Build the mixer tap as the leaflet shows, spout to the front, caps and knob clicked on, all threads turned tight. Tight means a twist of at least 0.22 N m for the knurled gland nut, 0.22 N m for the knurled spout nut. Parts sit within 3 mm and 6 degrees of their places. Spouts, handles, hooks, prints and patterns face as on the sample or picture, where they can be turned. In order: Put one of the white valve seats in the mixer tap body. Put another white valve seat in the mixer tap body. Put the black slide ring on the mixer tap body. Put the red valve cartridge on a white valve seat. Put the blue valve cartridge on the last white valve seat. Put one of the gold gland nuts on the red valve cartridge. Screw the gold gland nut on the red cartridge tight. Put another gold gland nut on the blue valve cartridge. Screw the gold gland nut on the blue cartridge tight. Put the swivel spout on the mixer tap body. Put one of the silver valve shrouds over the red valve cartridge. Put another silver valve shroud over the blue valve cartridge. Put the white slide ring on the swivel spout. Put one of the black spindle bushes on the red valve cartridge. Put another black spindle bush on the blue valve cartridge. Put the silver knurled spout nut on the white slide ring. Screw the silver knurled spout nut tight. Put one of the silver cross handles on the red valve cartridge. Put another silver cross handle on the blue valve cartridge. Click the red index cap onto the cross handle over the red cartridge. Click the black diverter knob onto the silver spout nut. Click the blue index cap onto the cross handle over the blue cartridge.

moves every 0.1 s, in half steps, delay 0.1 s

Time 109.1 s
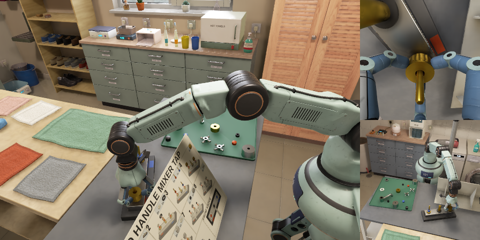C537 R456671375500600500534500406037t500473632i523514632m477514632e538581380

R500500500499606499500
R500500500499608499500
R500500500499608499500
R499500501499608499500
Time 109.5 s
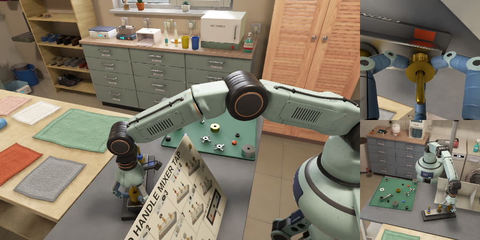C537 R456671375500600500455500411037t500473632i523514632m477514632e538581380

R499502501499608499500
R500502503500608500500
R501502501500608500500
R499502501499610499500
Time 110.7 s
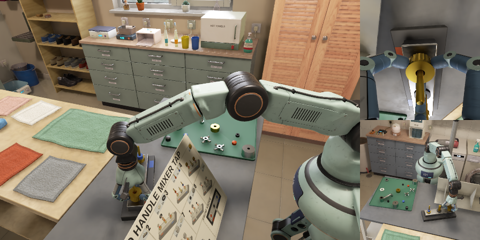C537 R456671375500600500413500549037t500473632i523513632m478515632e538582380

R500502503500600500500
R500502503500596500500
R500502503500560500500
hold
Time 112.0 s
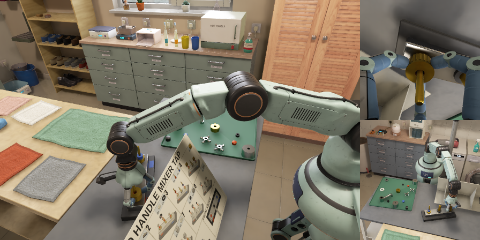C537 R456671375500600500533500594037t500473632i523513632m477514632e538582380

R501500501500522500500
hold
hold
R501500501501542499500
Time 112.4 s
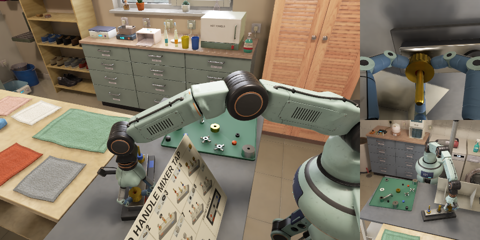C537 R456671375500600499550501587037t500473632i523513632m477514632e538581380

R501500501501586499500m519486487
R501500501500602500500
R501500501500596500500
R501500501500560497500
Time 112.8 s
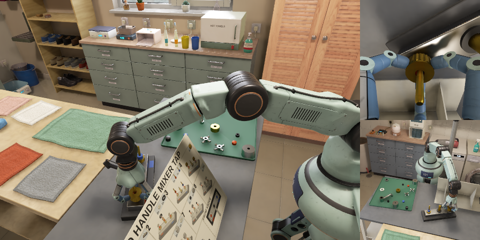C537 R456671375499600500590501543037t500473632i523513632m477514632e539581380

R501500501501520499500
R501500501500504500500
hold
hold
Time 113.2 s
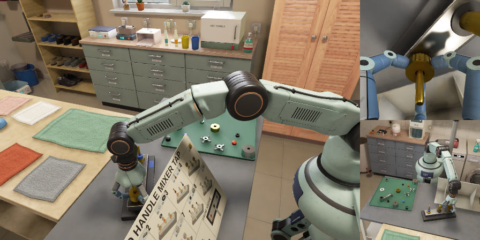C537 R456671375500600500596500526037t500473632i523513632m477514632e538581380

R501500501501498499500t500513493i483492490m515489491
R501500501500494500500t500504498i494497498m505496498
R501500501500482500500t500499500i501500500m499500500
R501500501500464500500t500497500i503501500m498502500
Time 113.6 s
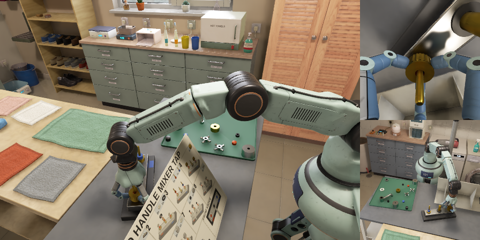C537 R456671375500600500595500530038t500472632i523514632m476514632e538581380

R500502500500432500500t500497500i503501500m498502500
R500500500500406500500
R500500500501394501500
R500500500501392501500
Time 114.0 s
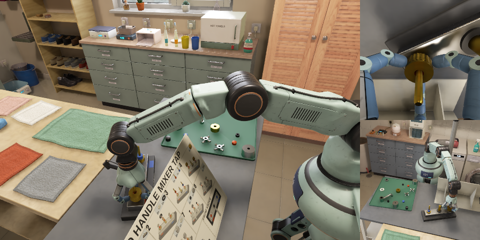C537 R456671375500600500564500576044t500469632i525515632m474515633e538582380

R500500500500390500500i501501500
R500500500500390500500
R500500500499392501500m499500500
R499498499499392501500
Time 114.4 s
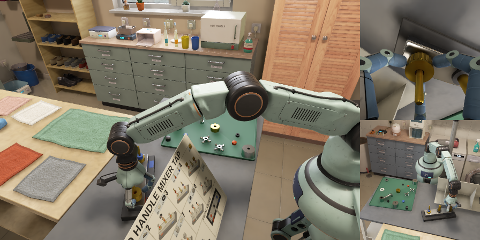C537 R456671375500600500487500599045t500469632i526515632m474515633e538581380

R500500500500390500500
R500500500500390500500
R500500500500392500500
R500500500501392501500
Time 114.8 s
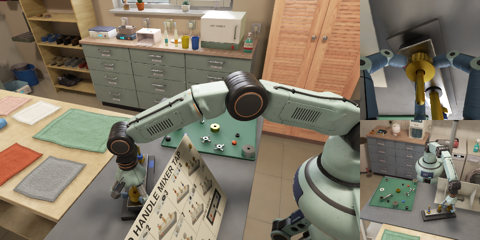C537 R456671375500600500424500565046t500469632i526516632m473515633e538582380

R500500500500390503500
R500500500499392501500
R500500500500390500500
R500500500500392500500
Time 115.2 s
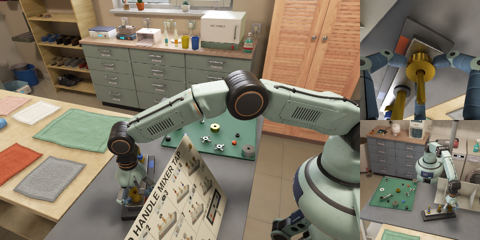C537 R456671375500600500401500488046t500469632i526516632m473515633e539581380

R500500500501392501500
R500500500501390501500
R500500500500392500500
R500500500500392500500
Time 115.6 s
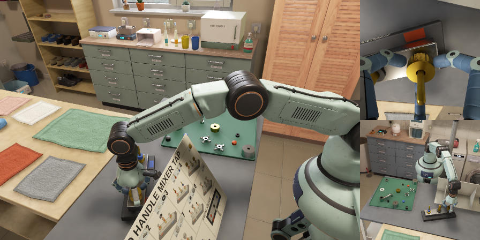C537 R456671375500600500442500418046t500469632i526516632m473515633e538581380

R500500500501392501500
R500500500501390501500
R500500500500390500500
R500500500500398500500
